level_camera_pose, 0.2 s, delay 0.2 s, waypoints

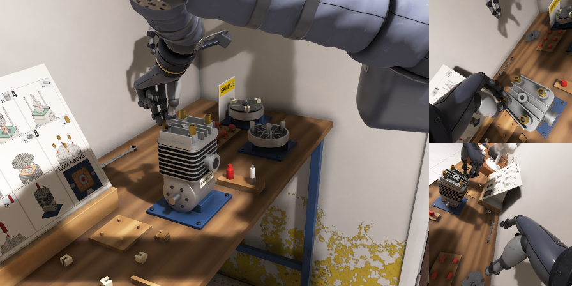R -114 288 1237, 0 100 0, -69 0 -73, 96, tips 15 -12 123, 24 104 125, 7 106 125, -10 40 66, -21 39 59. L -105 362 898, 0 100 -1, 60 -1 -80, 5, tips 15 -37 124, 24 -59 126, 6 -55 125, -10 -41 57, -22 -41 52. Base. Camera 1380, -1 42 91, 100 1 0
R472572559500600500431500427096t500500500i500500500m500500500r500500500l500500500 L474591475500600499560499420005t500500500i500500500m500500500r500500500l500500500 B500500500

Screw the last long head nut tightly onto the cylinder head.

R472572559500600501431501427096i500502498r500500499 L473591475499600500520500402000t500490496i498508497m500503499r499498498 B499500500
